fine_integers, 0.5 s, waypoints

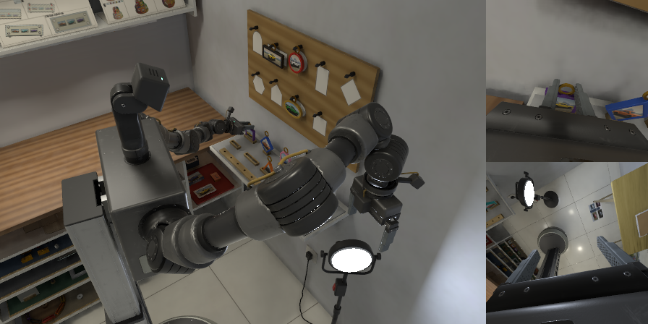R 502 -381 519, 0 0 -100, 0 -100 0, 110. L 654 709 92, 92 19 -33, 21 -98 0, 29. Base. Camera 29 -828 1209, 27 72 -63, 93 -37 -3
50190,-38074,51859,-31404,8,2,11000,65352,70907,9181,-24600,-2572,-17365,2900,0,0,0

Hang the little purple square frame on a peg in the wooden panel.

50223,-38054,51867,-31408,9,4,11000,62574,68476,20378,-24656,-2524,-17270,4,-4,1,-3
